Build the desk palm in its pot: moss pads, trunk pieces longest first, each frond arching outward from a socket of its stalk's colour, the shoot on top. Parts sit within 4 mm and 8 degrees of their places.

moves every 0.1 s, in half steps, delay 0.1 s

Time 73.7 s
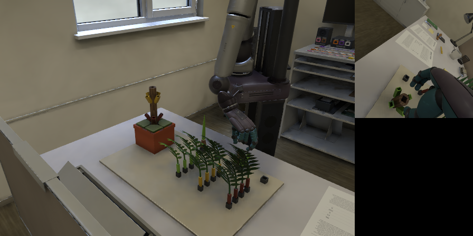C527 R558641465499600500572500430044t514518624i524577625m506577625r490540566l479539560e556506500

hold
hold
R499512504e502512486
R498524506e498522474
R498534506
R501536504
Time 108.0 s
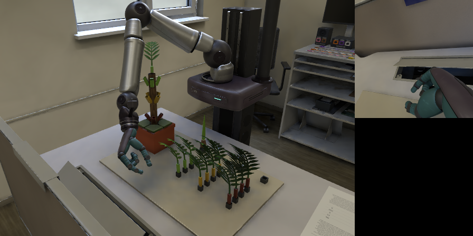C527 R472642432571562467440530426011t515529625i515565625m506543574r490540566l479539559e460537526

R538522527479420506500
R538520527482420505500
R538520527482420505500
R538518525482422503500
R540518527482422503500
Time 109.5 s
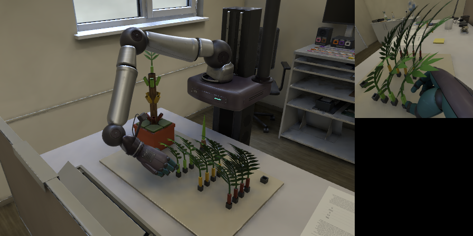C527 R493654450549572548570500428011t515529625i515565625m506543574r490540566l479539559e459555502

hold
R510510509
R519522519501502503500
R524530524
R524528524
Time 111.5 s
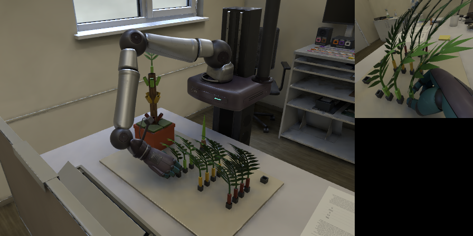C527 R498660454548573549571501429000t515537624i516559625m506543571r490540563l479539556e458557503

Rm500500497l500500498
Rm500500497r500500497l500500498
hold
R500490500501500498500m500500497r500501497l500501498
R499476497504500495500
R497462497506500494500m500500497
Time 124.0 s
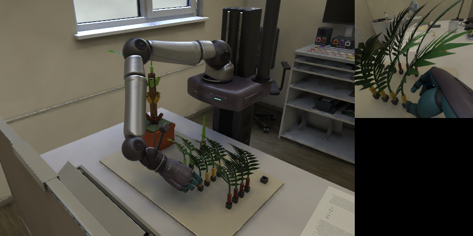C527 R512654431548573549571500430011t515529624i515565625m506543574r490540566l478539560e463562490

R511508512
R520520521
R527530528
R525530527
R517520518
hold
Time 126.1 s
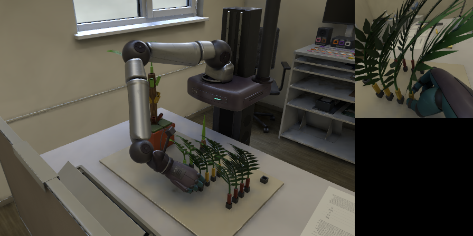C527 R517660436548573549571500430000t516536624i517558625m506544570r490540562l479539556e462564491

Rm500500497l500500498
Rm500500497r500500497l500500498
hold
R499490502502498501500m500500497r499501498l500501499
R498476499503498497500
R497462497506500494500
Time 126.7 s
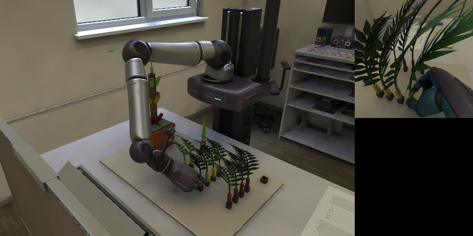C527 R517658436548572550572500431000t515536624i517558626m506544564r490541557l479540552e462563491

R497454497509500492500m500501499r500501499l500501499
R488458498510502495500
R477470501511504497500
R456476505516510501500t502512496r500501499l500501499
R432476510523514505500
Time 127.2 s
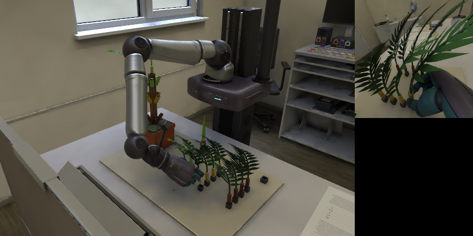C527 R513651435552566554570503429000t515536624i517558626m506545563r490542557l478541551e462560491

R408468517530520510500
R393460525534522513500
R386446535533526515500
R383432544531526516500
R386418556526526517500
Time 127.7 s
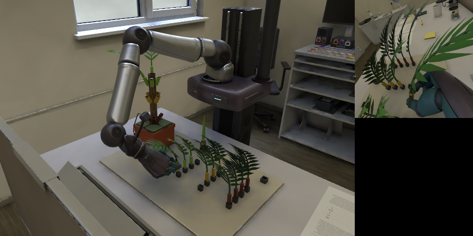C527 R492641441556558559556526421000t516536624i517558626m506545563r490542556l478542551e462550496

R391408564520526517500
R397402572515526518500
R401398580511526518500
R405396587510526516500
R409396593506528514500
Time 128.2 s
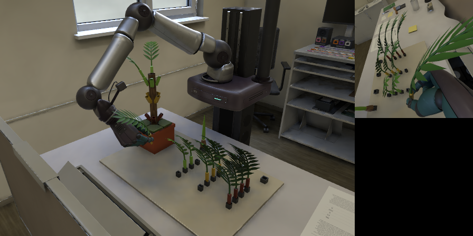C527 R471623453559559555538540417000t516536624i517558626m506545563r490542556l478542551e464534508

R411402600503530509500
R413410609500534506500
R415422620496540499500e520462601
R420434632492548493500
R431452637489552488500
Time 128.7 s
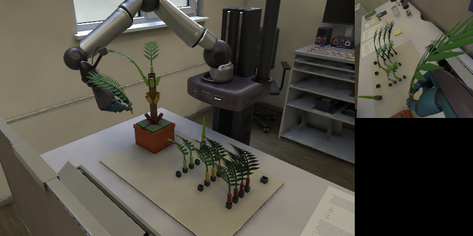C527 R451603478570562536510542410000t516536624i517558626m506545563r490542556l478542551e471519532

R447468632487552483500
R465482621483548482500
R482492608481546481500
R497496596481542486500
R510498587481540488500
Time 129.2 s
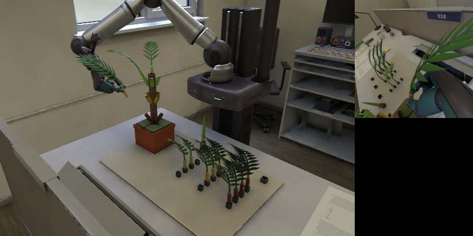C527 R444598500583555504484532407000t516536624i517558626m506545563r490542556l478542551e474518549

R522496581480538489500
R533496580478538491500
R545496582475542492500
R559496584470546495500
R567498578467550498500t503512496r500501500
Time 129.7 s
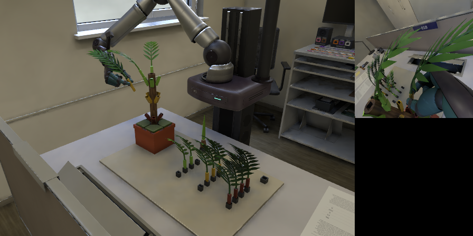C527 R450598518583546467455517412000t516536624i517558626m506545563r490542556l478542551e486515568

R565502565468548502500
R553508544473542504500
R535510522479532506500
R520508509488520505500
hold
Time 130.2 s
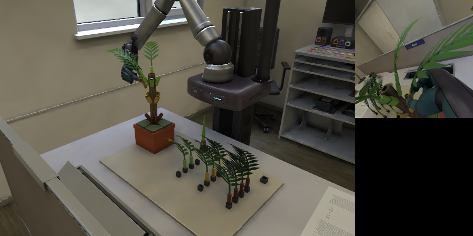C527 R460598526568538437432500427000t517536624i517558626m506545563r490543556l478542551e498514580

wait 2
R501500498500500500500
hold
R503500497499500502500
R504502495499500504500
R506506494498500506500
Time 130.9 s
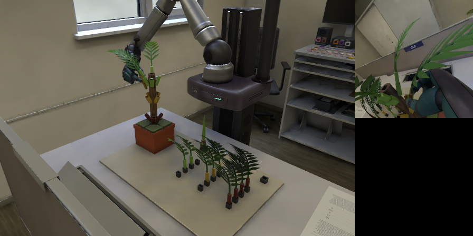C527 R460599526567539436431499428000t517536624i517558626m506545563r490543556l478542551e499514581

R507508492496500505500
R507508492496500507500
R507506492498500508500
R507508492
R507508492499500504500
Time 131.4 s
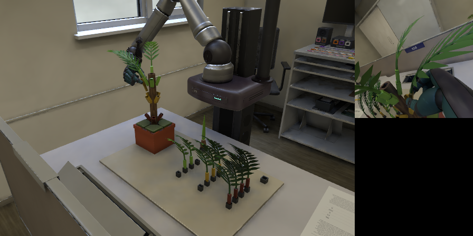C527 R461601524565540435431494428000t517536624i517558626m506545563r490543556l478542551e499515582

R506510494t500512496
R506510494
R506512496
R506512494
R506512494
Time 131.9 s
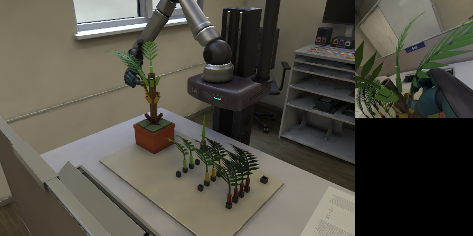C527 R462603523564540435431493428000t516536624i517558626m506545563r490543556l478542551e498516583

R508510494
R508510496
R506510496
R506512496
R506512494
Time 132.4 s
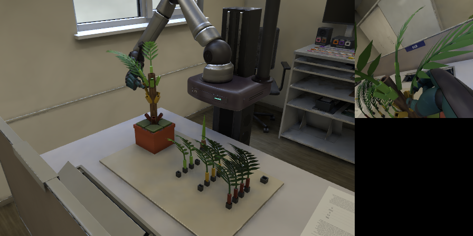C527 R463606522564540435431493428000t516536624i517558626m506545563r490543556l478542551e497518584

hold
R506504496
hold
hold
hold
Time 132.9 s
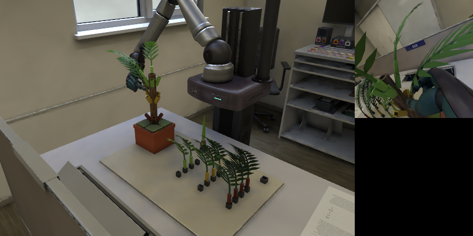C527 R464607521564540435431493428000t516536624i517558626m506545563r490543556l478542551e497518584

hold
Rt501509498i501490497
Rt500503499i500497499
Rt500499500i500501500
Rt500497500i500503500
Rt500495500i500505500
Rt499493500i499506500m500499505r500498503l500499504
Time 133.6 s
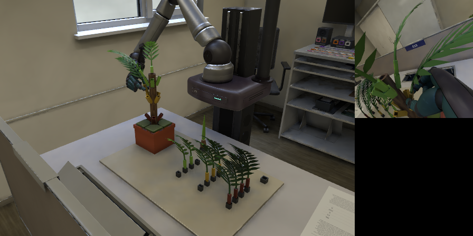C527 R464607521564540435431493428003t517535624i516560626m506545563r490543556l478542551e497518584

Rt499495500i499504500m500499504r500498506l500499503
R500500500m500499508r500499504l501498506
R499500502t499500500m500500504r500499502l500500503
R488502513m500501504r500500502l500500503
R476504528m500500502l500500502
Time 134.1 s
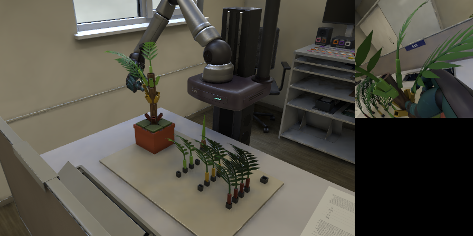C527 R463607522564540435431493428011t515529624i516566626m506543570r490541561l478540556e497519584

R463506538500498500500m500500502r500500502
R454508540503496499500m500500502r500500502
R441506527506490496500m500500502r500500502l500500501
R428504508509484492500m500500502r500500502
R425498486513478492500r500500502
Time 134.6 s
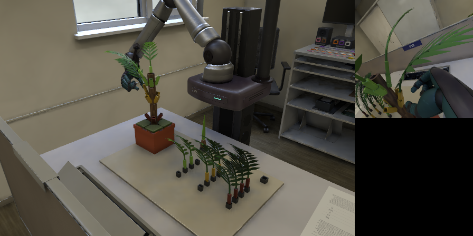C527 R454608529567541438434495425011t515529624i516565626m506544573r490541564l478540558e490524584

R428496471515474492500
R436490456519472493500l501499501
R446488447518470495500
R456484440520470498500
R467482433521468500500
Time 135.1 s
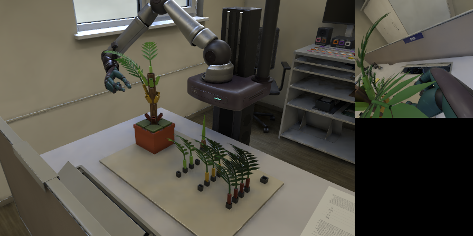C527 R441607523578543455448507415011t515529624i516565626m507544574r490541566l479539559e479528575

R477476421523464505500
R488470406524460510500
R503468394525458514500
R517468388524456516500
R531472382524454518500
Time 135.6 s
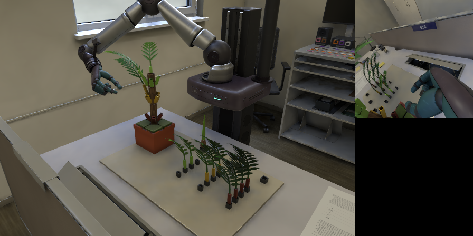C527 R436602505585552489474522406011t515529624i516565626m507544574r490541566l479539560e470524554

R544476376522454517500
R559486368518452516500
R572496361515450513500
R582514360510452507500
R590530363506454502500
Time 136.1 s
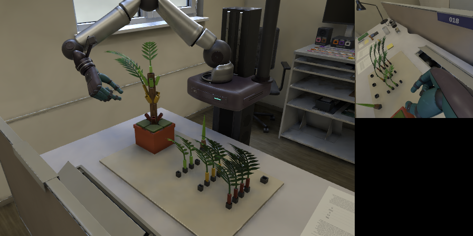C527 R447600479576560526505534406011t515529624i516565626m507544574r490541566l479539560e470520532

R594548370502458494500
R597560380497460489500
R599568387497464484500
R602574392493468481500
R604578397493470481500
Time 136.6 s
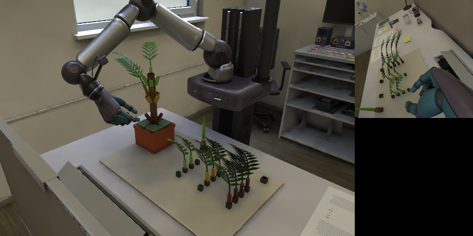C527 R466611453568556548535533412011t515529624i516565626m507544574r490541566l479539560e465532511

R604580403492472480500
R604578411493474481500
R601576419493476483500
R607576423493478483500
R612576425490480484500
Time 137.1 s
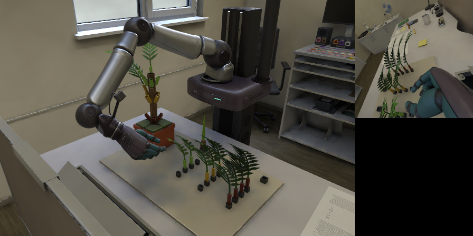C527 R485626435565549558554524419011t515529624i516565626m507544574r490541566l479539560e464547495

R619578425488480486500
R622578428487482488500
R626578433487484489500
R626576440486488491500
R619570450485492493500
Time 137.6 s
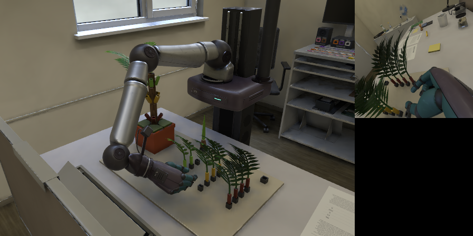C527 R513644418560548564568511428011t515529624i516565626m507544574r490541566l479539560e474569473

R606558458485496495500
R581544471486498498500
R556530482490500499500
R537518491
R525510495496502501500
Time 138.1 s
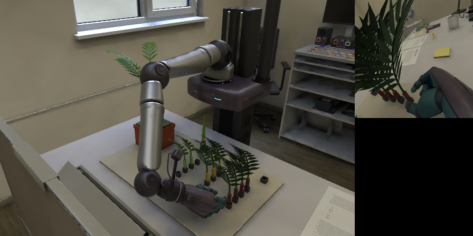C527 R531655410560551562571502430011t515529624i516565626m507544574r490541566l479539560e480578467

hold
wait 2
R499498502
hold
hold
R508506513498498499500
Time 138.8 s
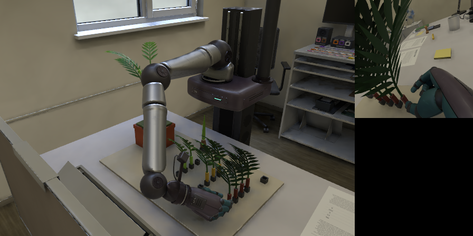C527 R534656409560552560570502429011t515529624i516565626m507544574r490541566l479539560e480578466

R516512522496498499500
R522518530e489510509
R522518530e489510509
R516514522e491510510
Re497506501
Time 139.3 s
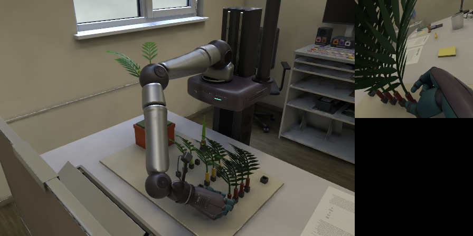C527 R538660414560553560571500430011t515529624i516565626m507544574r490541566l479539560e478579468

hold
R501498503t500505500i500494500
hold
Rt500505500i500493500
Rt500505500i501493500
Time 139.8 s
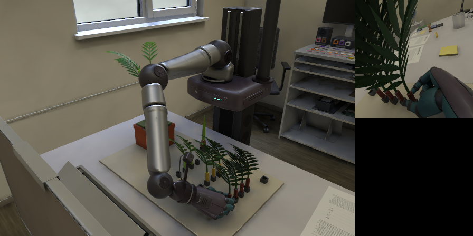C527 R538660414560553560571500430003t515533625i516560626m506544574r490541566l479539560e478579468

Rt500505500i501493500
Rt500502499i501496499
Rt500507497i501492496m500500499r500500499l500500499
Rt501512496i502488495m500500497r500500497l500500497
Rt501513495i502488495l501500497
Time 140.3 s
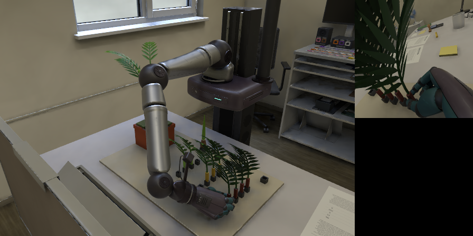C527 R538660414560553560571500430001t515534624i516557625m507544573r490541565l479539559e478579468

Rt501513496m500500497r500500497
Rm500500497r500500497l501501497
Rm500500497
Rm500500497r499500497
Rm500500497r499500497l500500498
hold
R499490502501500498500t502513496m500500497r500501497l500500498
R498476499504500495500
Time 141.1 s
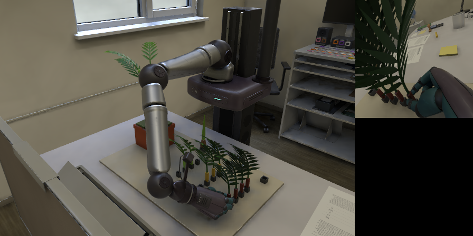C527 R538660414560553560571500430001t515535624i516557625m507544567r490540559l479540553e478579469

R496464499506498494500m500500497l500501499
R494456498509498492500
R490460497508502496500m500501498r500501499l500501499
R482470496508508502500
R468478494509516511500
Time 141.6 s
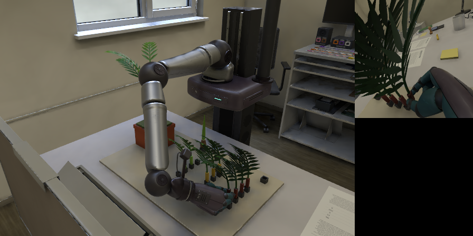C527 R537653414562548562571501429001t515535624i516557625m507545563r490542557l478541551e478575469

R452484491512524523500
R435482488514534534500
R419476485517544545500
R410468486515550553500
R407462489509554557500
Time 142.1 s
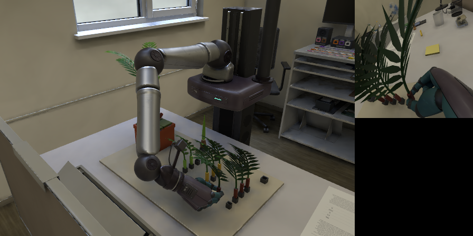C527 R525649410564555554551522417001t515535624i516557625m507545563r490542556l478541551e474558474

R411454495502554559500
R418448501495554561500
R422440509489554561500
R426436516482552562500
R424432526475552559500
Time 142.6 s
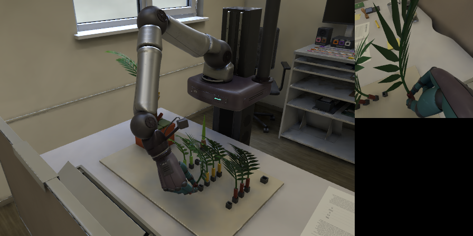C527 R506640408551581529502533406001t516535624i516557625m507545563r490542556l478541551e482526485

R421430536470550555500
R413428548463548551500
R403426561456546547500
R395424571454542538500
R391422578456534526500
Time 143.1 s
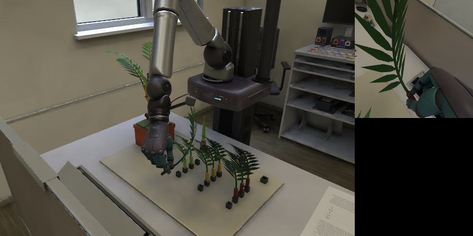C527 R487626416520598493460501408001t516535624i516557625m507545563r490542556l478541551e491506504

R393420579462524513500
R393418577470514503500
R395416578479506493500
R393414579486500485500
R391416585490496478500
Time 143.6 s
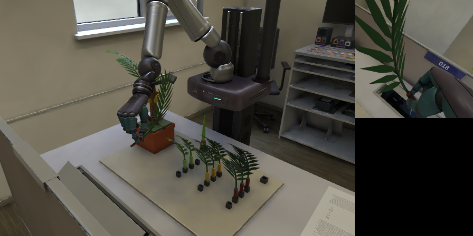C527 R467611429510595469448479417001t515535624i516557625m507545563r490542556l478541551e483507532

R389420591496492472500
R397430591500492468500
R409440586502492467500
R424454581502492467500
R433466577502492469500
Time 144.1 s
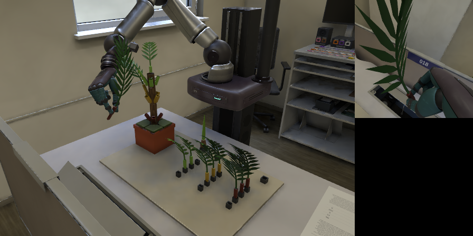C527 R443594449532589468448488415001t515535624i516557625m507545563r490542556l478541551e478519562

R441476578502494469500
R447482580502496469500
R450488583500496468500
R454496592496496465500
R456504604493498462500
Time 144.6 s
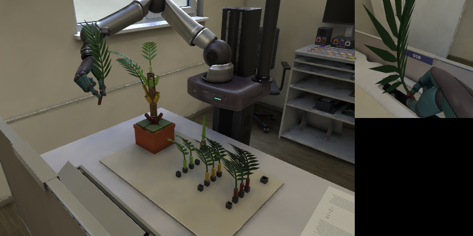C527 R432589464551581470450499414001t516535624i516557625m507545563r490542556l478541551e475526567

R465514617488498460500
R474522615485500462500
R485528605484500465500
R495528589483500469500
R504532581484498472500
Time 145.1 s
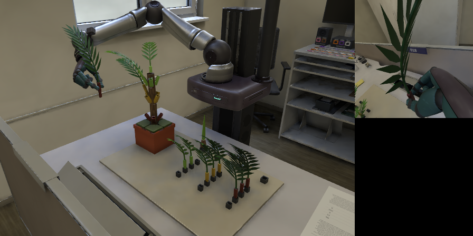C527 R425592488572559463451505413001t515535624i516557625m507545563r490542556l478541551e473542578

R512540581481498469500
R522550589477494465500
R537560587474488462500
R550566579475482460500e498604531
R566572557476470463500e490600512
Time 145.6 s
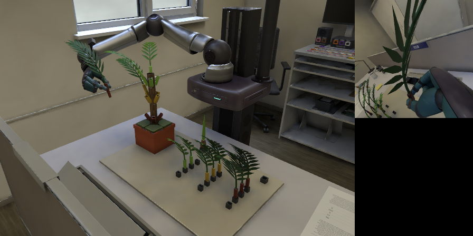C527 R428600504583537459455503411001t516535624i516557625m507545563r490542556l478541551e473554585

R581578534482460465500e481596494
R588578513486450470500
R589574499494444479500
R576564491500446487500
R560552490504454495500
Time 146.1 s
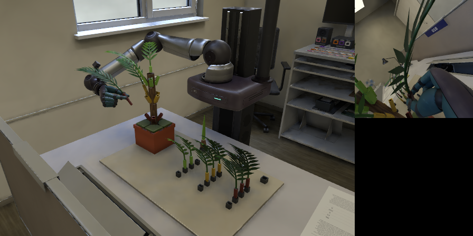C527 R446616513599509486486500401001t515535624i516557625m507545563r490542556l478541551e468575582

R540538492506466500500
R525524495506476502500
R513512498
R507504498501494503500
hold
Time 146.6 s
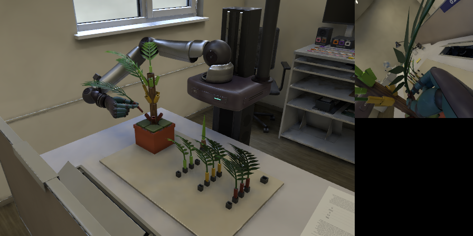C527 R453623512599508507507503400001t515535624i516557625m507545563r490542556l478541551e464577576

hold
hold
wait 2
R506498500
hold
hold
